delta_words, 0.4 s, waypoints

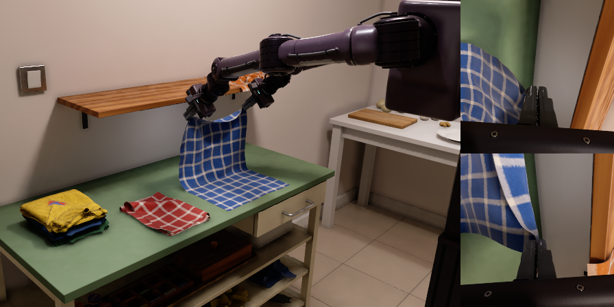R 81 436 1836, -56 67 48, -48 -74 47, 2. L -134 425 1617, -51 68 53, -50 -74 45, 1. Base. Camera 1492, 1 33 94, 100 -4 0

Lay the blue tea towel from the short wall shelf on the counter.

R right 21 down 73 near 19 tipnear 1 cw 1 tipright 3 close 2 L right 24 down 74 near 23 tipnear 3 ccw 1 tipright 1 close 1 B500500500
